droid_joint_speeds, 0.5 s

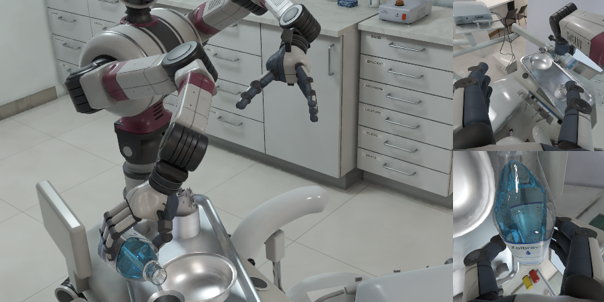R joints 114 1 -74 69 35 -77 68, 450 -626 87, -42 -30 -86, -51 -70 49, 62, tips 0 -41 145, 23 38 146, 0 39 147, -23 38 146. L joints 129 -14 52 49 17 -37 29, 611 -295 272, 15 -88 -45, -98 -17 0, 126, tips 0 76 145, 23 -74 147, 0 -74 147, -23 -74 147. Torso joints 218. Camera 1152 -1448 814, -45 77 -45, 88 47 -6

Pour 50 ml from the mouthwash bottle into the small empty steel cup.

[-0.04, 0.11, 0.01, -0.25, -0.09, -0.23, 0.01, 0.63, 0.000, 0.000, 0.000, 0.000, 0.000, 0.000, 0.000, 0.000, 0.000, 0.000, 0.000, 0.000, 0.00, 0.00, 0.00, 0.01, 0.00, 0.00, 0.00, 0.00, 0.000, 0.000, 0.000, 0.000, 0.000, 0.000, 0.000, 0.000, 0.000, 0.000, 0.000, 0.000, 0.000]
